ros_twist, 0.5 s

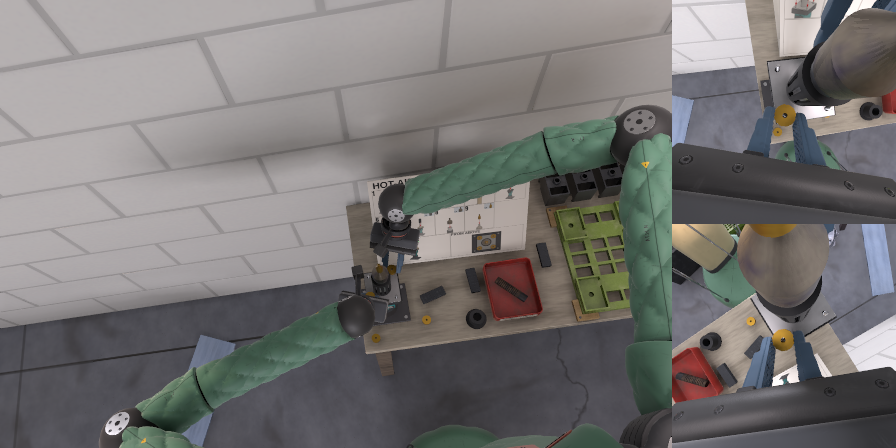R 633 -1 234, -36 22 -91, 53 85 0, 23. L 575 81 233, 35 -23 -91, -53 -85 1, 23. Camera 209 125 1621, 39 -2 -92, -32 -94 -11

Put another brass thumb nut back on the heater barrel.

right_twist: {linear: {x: -0.001, y: 0.002, z: -0.002}, angular: {x: 0.00, y: 0.00, z: 0.01}}
right_gripper: {position: 0.012}
left_twist: {linear: {x: -0.002, y: 0.000, z: -0.001}, angular: {x: 0.00, y: 0.00, z: 0.00}}
left_gripper: {position: 0.013}
